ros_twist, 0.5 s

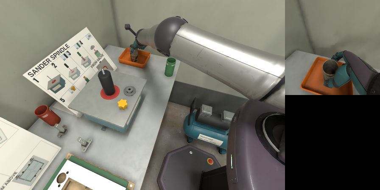R 717 -464 98, 52 0 -86, 1 -100 0, 69, tips 16 4 125, 24 89 126, 7 87 125, -10 42 58, -22 41 52. Base. Camera 316 226 617, 27 -54 -80, -90 -43 -1

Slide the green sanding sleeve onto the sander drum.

twist: {linear: {x: -0.003, y: 0.001, z: 0.024}, angular: {x: 0.00, y: 0.00, z: 0.00}}
gripper: {position: 0.076}
thumb: {thumb_x: 0.000, thumb_y: 0.005, thumb_z: 0.000}
index: {index_x: 0.000, index_y: -0.005, index_z: 0.000}
middle: {middle_x: 0.000, middle_y: 0.000, middle_z: 0.000}
ring: {ring_x: 0.000, ring_y: -0.002, ring_z: 0.010}
little: {little_x: 0.001, little_y: -0.002, little_z: 0.009}
cmd_vel: {linear: {x: 0.000, y: 0.000}, angular: {z: 0.000}}
